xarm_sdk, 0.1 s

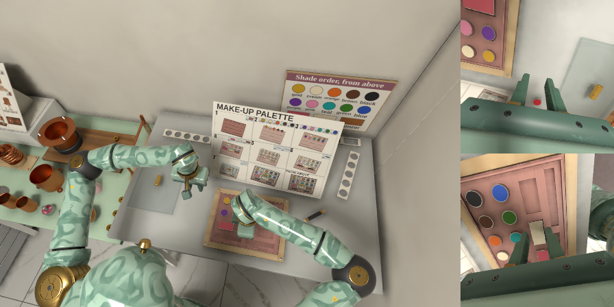R 475 -130 45, 0 0 -100, -98 -20 0, 30. L 538 84 83, 0 0 -100, -16 99 0, 29. Base. Camera 240 -207 935, 47 22 -86, 35 -93 -5
right.set_servo_cartesian([475.5, -130.3, 45.3, 179.9, -0.1, -78.6])
right.set_gripper_position(231)
left.set_servo_cartesian([538.3, 83.7, 83.0, -179.9, -0.2, -170.6])
left.set_gripper_position(227)
base.move(0.0, 0.0, 0.0)

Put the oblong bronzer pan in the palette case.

right.set_servo_cartesian([482.2, -170.9, 66.9, 179.4, 0.2, -71.2])
right.set_gripper_position(309)
left.set_servo_cartesian([538.2, 83.5, 83.1, -179.9, -0.2, -170.5])
